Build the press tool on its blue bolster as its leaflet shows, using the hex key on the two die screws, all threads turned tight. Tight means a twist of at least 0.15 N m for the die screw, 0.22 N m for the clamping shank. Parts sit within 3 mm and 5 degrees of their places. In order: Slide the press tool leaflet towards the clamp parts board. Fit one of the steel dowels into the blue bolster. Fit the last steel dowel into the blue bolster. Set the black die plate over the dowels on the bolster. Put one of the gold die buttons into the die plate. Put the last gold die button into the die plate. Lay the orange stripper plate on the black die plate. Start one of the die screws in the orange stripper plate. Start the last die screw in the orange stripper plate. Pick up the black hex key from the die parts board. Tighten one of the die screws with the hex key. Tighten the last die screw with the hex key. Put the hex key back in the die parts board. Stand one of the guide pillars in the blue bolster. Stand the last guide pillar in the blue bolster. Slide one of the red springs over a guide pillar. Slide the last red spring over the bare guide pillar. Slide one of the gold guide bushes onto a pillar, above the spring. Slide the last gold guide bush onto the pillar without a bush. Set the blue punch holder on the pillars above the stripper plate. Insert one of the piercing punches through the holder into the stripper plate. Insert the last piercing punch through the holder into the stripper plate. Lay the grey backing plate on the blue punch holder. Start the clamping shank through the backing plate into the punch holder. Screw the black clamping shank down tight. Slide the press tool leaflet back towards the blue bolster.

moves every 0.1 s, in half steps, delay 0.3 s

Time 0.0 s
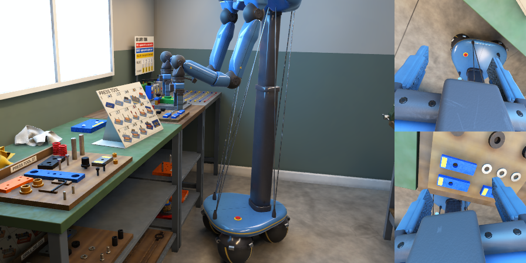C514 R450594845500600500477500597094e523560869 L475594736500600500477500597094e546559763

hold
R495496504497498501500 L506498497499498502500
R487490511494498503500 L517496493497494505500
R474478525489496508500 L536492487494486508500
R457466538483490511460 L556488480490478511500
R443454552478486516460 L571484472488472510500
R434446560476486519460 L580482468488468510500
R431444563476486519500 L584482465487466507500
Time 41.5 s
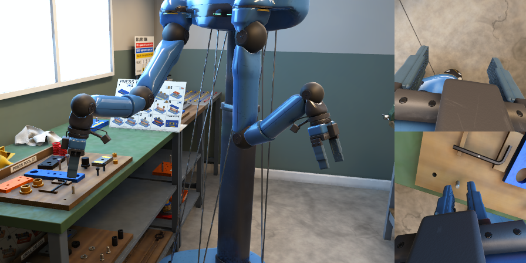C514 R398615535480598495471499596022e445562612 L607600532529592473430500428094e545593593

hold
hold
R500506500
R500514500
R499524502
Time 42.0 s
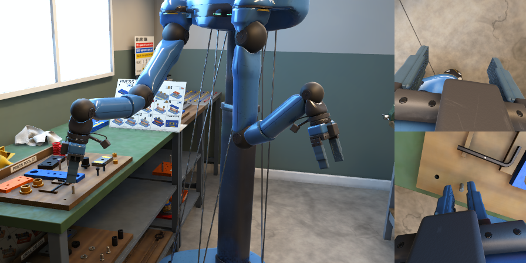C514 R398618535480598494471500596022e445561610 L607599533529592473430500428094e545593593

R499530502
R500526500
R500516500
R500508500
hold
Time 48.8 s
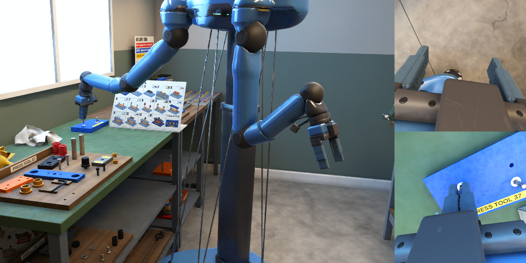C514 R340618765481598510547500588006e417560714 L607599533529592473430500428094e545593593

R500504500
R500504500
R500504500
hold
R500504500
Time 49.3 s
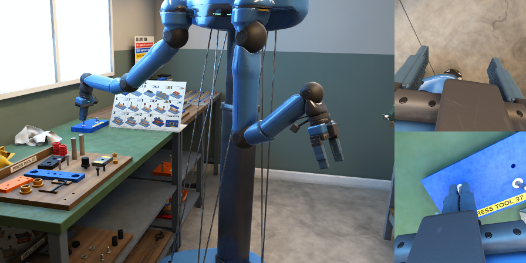C514 R340620766481598510547500588006e417560714 L607599533529592473430500428094e545593593

hold
R500506500
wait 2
R501504498
hold
R502500501
hold
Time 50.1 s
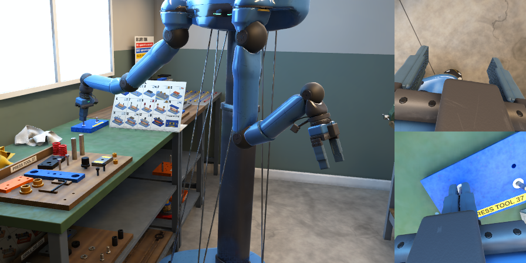C514 R340621765481598510547500588006e416560714 L608600532528592473430500428094e545593593

hold
R501498503
hold
hold
R499500502
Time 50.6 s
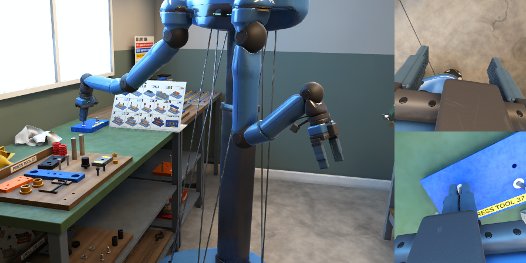C514 R340621765481598510547500588006e417560714 L607599533529592473430500428094e545593593

R497500501
hold
R498498499500500500500
hold
R501500498
hold
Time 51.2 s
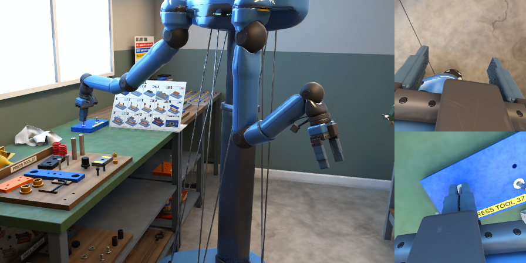C514 R340621766482598510547500588006e416559714 L607600533529592473430500428094e545593593

R502502501
hold
hold
hold
R500504500
R500506500
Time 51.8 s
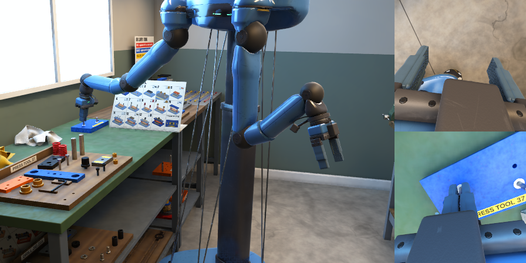C514 R340621765482598510547500588006e416560714 L607599533529592473430500428094e545593593

R500508500
R500508500
R500506500
R500504500500500500511
hold
hold
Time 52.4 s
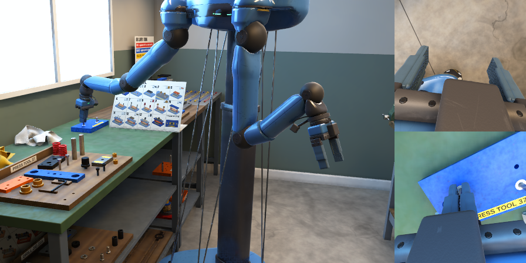C514 R340623765482598510547500588006e416560714 L607599533529592473430500428094e545593593

hold
hold
hold
hold
hold
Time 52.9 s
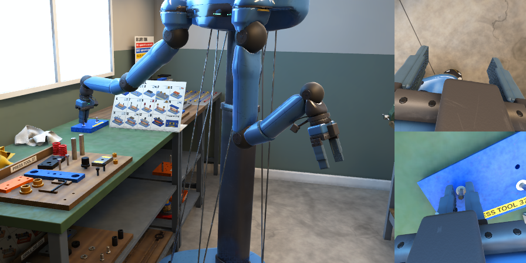C514 R340624766482598510547500588017e416559714 L607599533529592473430500428094e545593593

hold
hold
R500488500
R501472498
R503450490500502500500
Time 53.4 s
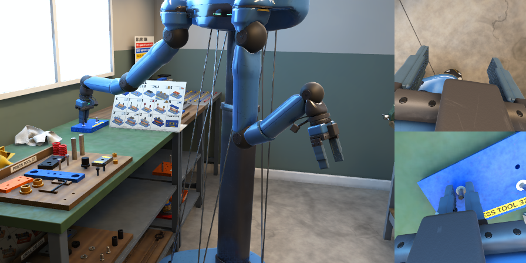C514 R340624765482598510547500588017e416559714 L607599533529592473430500428094e545593593

R504434475498506499500
R505440444496512498500
R509458414496516498500
R511480397495520497500
R509492392494522499500
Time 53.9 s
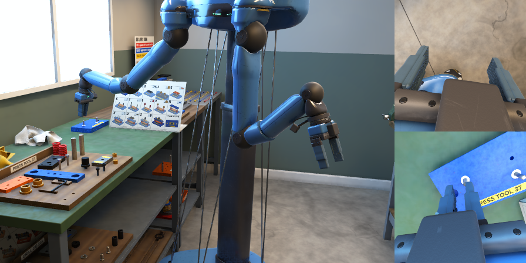C514 R341612762482598510550501587017e417562712 L607599533529592472430500428094e545593593

R508500391494522499500
R508504391493522496540
R503504391493522496540
R499504391495522497540
R496504392495522497540
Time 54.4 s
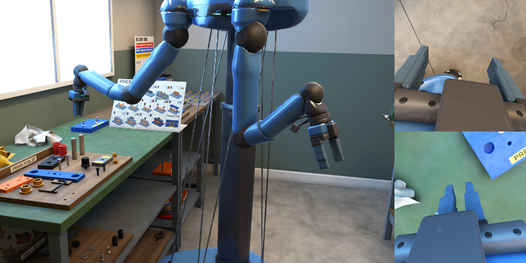C514 R343608733485598508565504576017e421572698 L607599533529592473430500428094e545593593

R493502393495522497540
R493502393495522497532
R491502393495522497500
R491502393495522497500
R489502392496522500500
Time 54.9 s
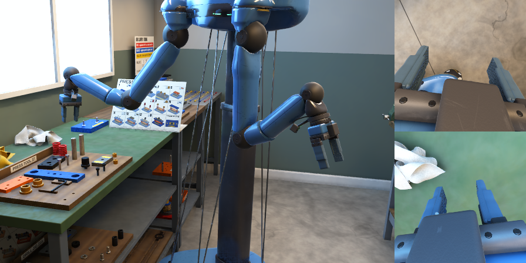C514 R342608703489599506580505560056e423576685 L607599533529592473430500428094e545593593

R489502392496522500500
R492502394495522497500
R498502393495522497500
R502502393496522498500
R507502393496522498500
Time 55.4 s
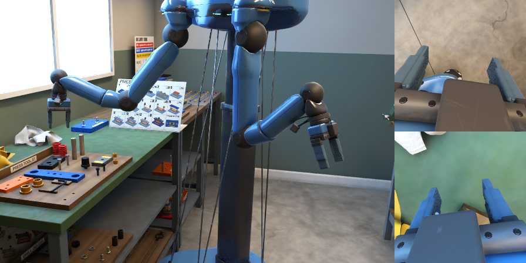C514 R339609673492600505591506541066e420576673 L607599533529592473430500428094e545593593

R511502393495522497500
R519502395496522495500
R525500396497522496500
R535502399496522498500
R541504400496522498500
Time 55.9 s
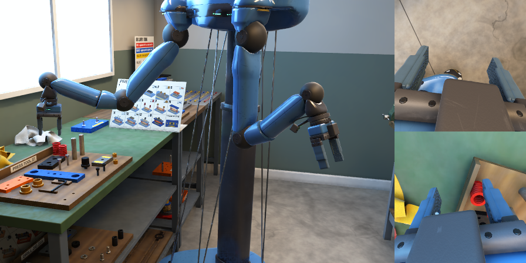C514 R341610643495600503598504520066e418573661 L607599533529592473430500428094e545593593

R546512404497520496500
R544520408497520496500
R538536423497518496500
R528546442496514498500
R517542468
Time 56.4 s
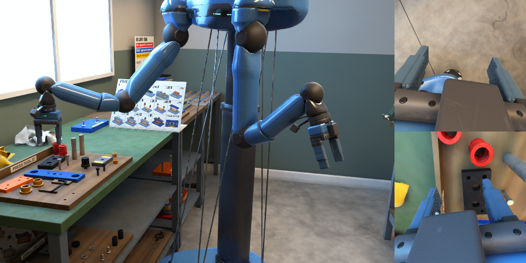C514 R351612615499600501600501500066e421572649 L607600533529592473430500428094e545593593

R506530489498502499500
R501514498
hold
hold
R500500500
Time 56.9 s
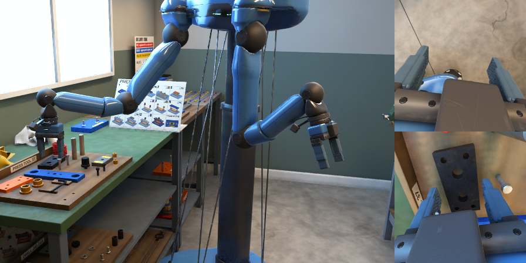C514 R356622605500600500600500491066e425573645 L607599533529592473430500428094e545593593

hold
R500504500
R501510498
R501520498
R500524500
R500520500
R500514500
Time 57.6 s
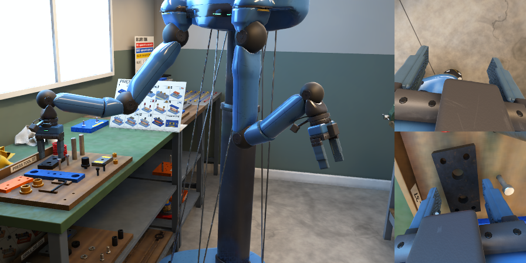C514 R356623604500600500600500491066e425573645 L607599533529592473430500428094e545593593

hold
R500502500
R500500500500502500460
R500498500500502500460
R500498500500500500460
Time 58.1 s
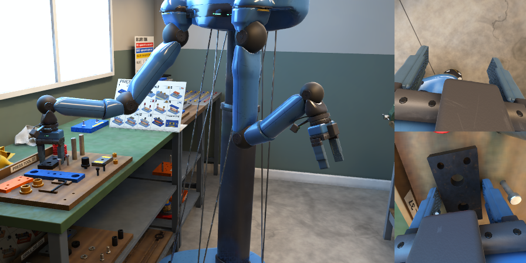C514 R356628604500600500600500491066e425573645 L607599533529592473430500428094e545593593

hold
R500500500500500500460
R500500500500500500490
R500500500500500500490
R500500500500500500490
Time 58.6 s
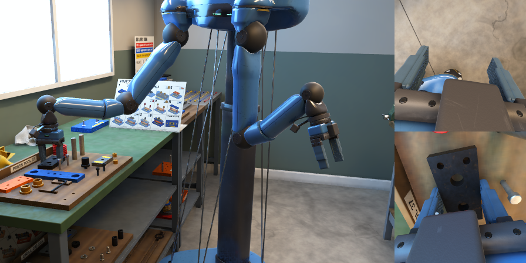C514 R356628604500600500600500491058e425573645 L607599533529592473430500428094e545593593

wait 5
R500488500
R499472502
R495442504499500502500
R492424511
R482424529498500504500
R471438546
R460450563499502502500
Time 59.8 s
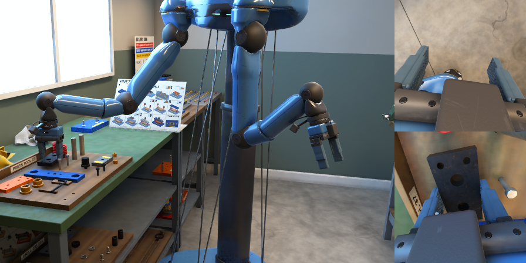C514 R356623605500600500600500491058e425573645 L607599532529592473430500428094e545594593

R454456571501502503500
R460468563
R474484545
R489504526501500498500
R497514510502500496500
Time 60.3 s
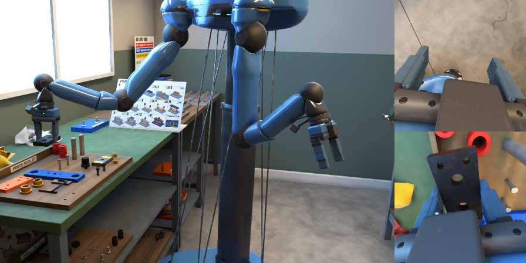C514 R347608618498600499599502490058e419571650 L607599533529592473430500428094e545593593

R502508501
hold
hold
R502494501
hold
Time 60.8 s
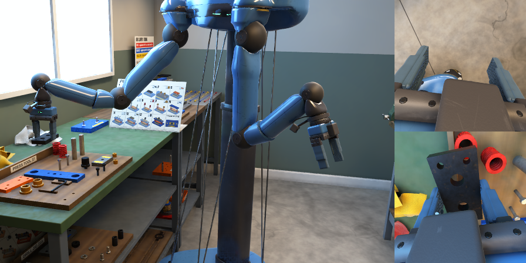C514 R343609625500600500599500490058e417569652 L607599533529592473430500428094e545593593

hold
hold
R502492501
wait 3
B498499500
B493495498
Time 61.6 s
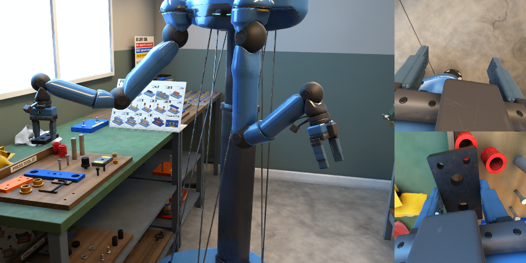C514 R343609625500600500599500490058e417569652 L607599533529592473430500428094e545593593

B486489496
B478483494
B472478493
B466474492
R503492506 B463471491
B460470490
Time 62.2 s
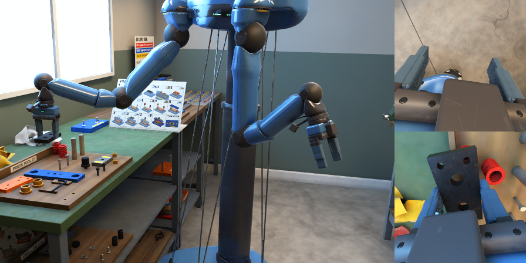C514 R344609633500600501599500489058e418569660 L607600537528592473430501429094e545593600

B459469490
B459469490
B461470490
B464472490
B468476492
